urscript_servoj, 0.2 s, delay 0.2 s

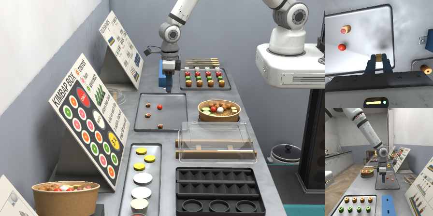R joints -21 44 104 1 31 23, 562 208 55, 1 0 -100, -6 -100 0, 16. Torso joints 539. Base. Camera 558 1808 664, 2 -92 -40, -100 -2 0
servoj([-0.3646, 0.7666, 1.8094, 0.0248, 0.5496, 0.4072])
rq_move(217)
set_torso([0.539])
set_base([0.000, 0.000, 0.0000])

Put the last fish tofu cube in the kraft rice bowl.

servoj([-0.5118, 0.6467, 1.9017, 0.0151, 0.5741, 0.5418])
rq_move(224)
